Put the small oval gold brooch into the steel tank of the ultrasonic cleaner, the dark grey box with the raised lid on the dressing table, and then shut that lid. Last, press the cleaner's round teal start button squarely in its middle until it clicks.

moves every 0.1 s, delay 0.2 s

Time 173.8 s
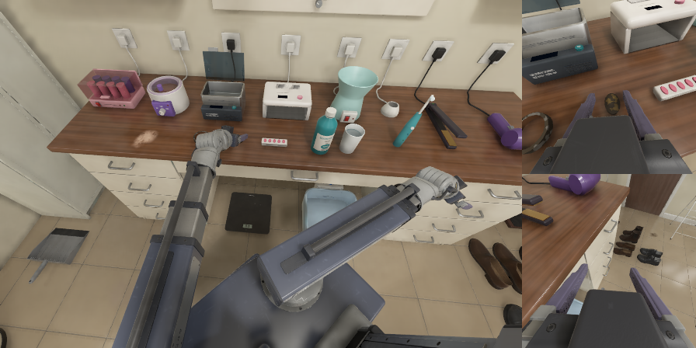C554 R657651339579559520524500403080e585613315 L477651407524559577595500470052e460613334

R499504500 L499505500
R499504500 L499504500
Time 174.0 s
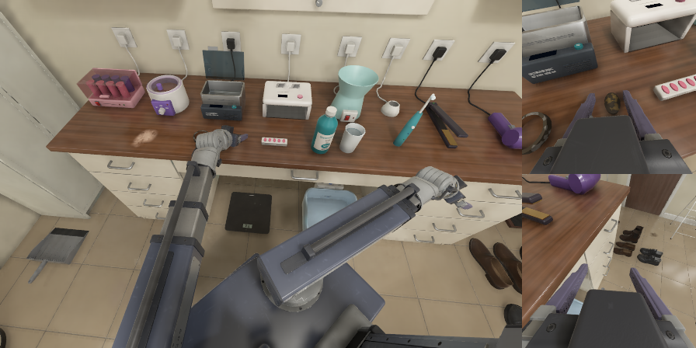C554 R657651339579559520524500403080e586613315 L477651407524559577595500470052e460613334

R499503500 L499504500
R499503499 L499503499
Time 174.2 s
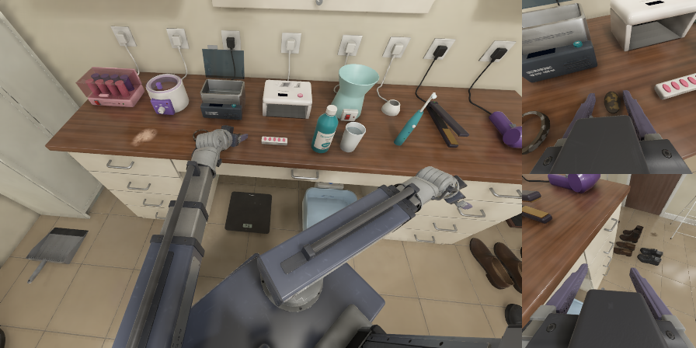C554 R657651340579559520524500403080e586614315 L477651408524559577595500470052e460614334

R499502499 L499503499
R499498500 L499499500
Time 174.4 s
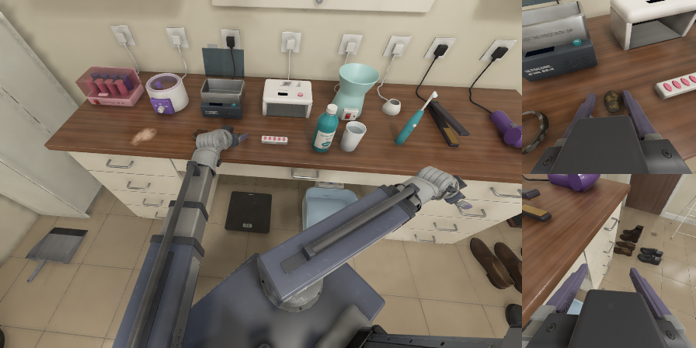C554 R657650340579559520524500403080e585614315 L477650408524559577595500470052e459614335

hold
R499497501
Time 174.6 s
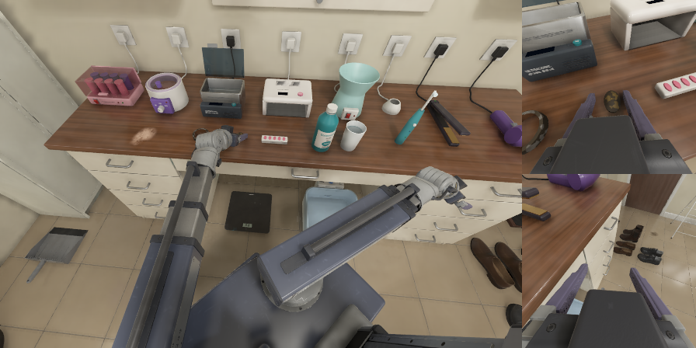C554 R657651339578559520524500403080e586614315 L477650408524559577595500470052e459614334

hold
hold
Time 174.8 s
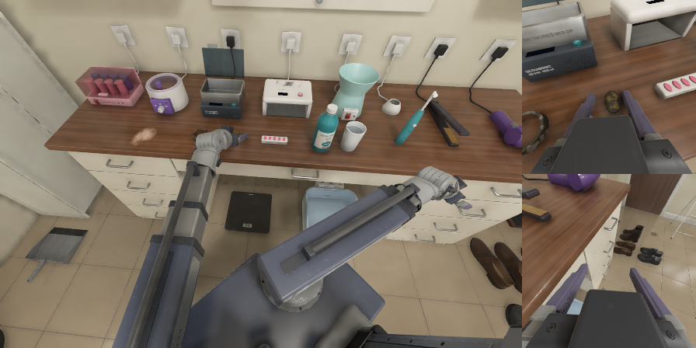C554 R657651340579559520524500403080e586614315 L477651408524559577595500470052e459614334

L499499500500500500460
L499499500500500500460
L499499500500500500460
hold
L499499499500500500460
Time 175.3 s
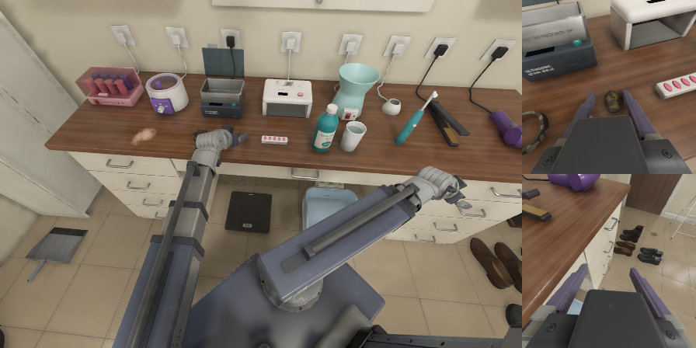C554 R657651340579559520524500403080e586614315 L477651408524559577595500470049e460614334

L499499499500500500465
hold
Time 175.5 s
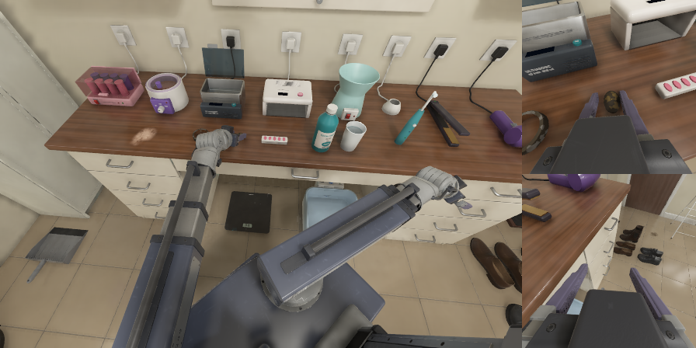C554 R657651340579559520524500403080e586613315 L477651408524559577595500470035e460613334

hold
hold
